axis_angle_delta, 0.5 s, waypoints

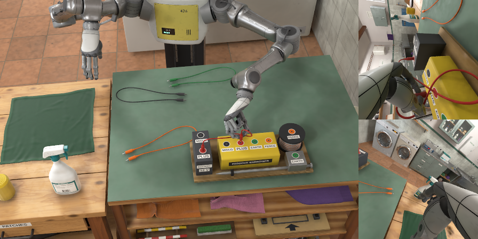R 661 -236 297, 0 0 -100, 100 0 0, 104, tips 9 -10 133, 25 112 135, 7 113 135, -11 113 131. L 830 353 127, 68 40 -62, -54 84 -3, 0, tips 18 -38 122, 20 -61 124, 7 -49 68, -11 -47 60. Base. Camera 1938 322 1459, -66 -12 -74, -14 99 -4

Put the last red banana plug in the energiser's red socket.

right position: 0.0 0.0 0.0
left position: -0.2 0.1 -1.0; rotation: -0.27 -0.96 0.01 0.5; gripper: 0.1; thumb: 0.1 -0.9 -0.3; index: 0.1 0.9 -0.5; middle: 0.0 0.1 0.0; ring: 0.0 0.0 0.0
base: 0.0 0.0 0.0
